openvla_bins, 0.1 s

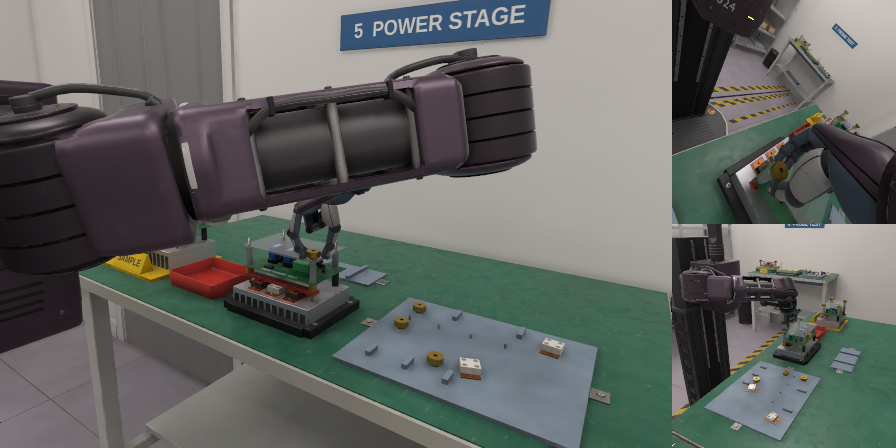R -32 42 663, -2 97 24, -97 -7 22, 20, tips 12 24 104, 20 57 106, 5 56 105, -8 36 47, -18 35 43. Base. Camera 324, 2 -97 -24

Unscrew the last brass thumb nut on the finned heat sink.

128 128 127 126 170 137 78 128 128 128 128 128 128 128 128 128 128 128 128 128 128 128 128 128 128
